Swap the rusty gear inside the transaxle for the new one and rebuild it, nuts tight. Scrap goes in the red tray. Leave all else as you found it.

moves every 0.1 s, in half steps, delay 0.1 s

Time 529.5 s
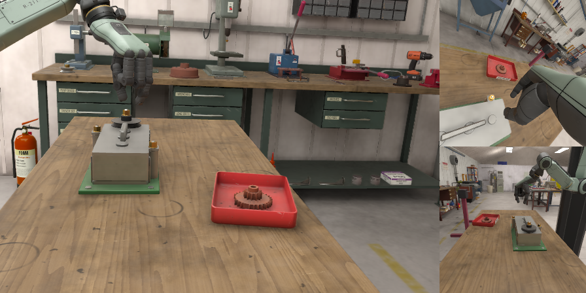C516 R455542494500600500583500445017t520531648i521581650m508553589r487548579e359518467

done
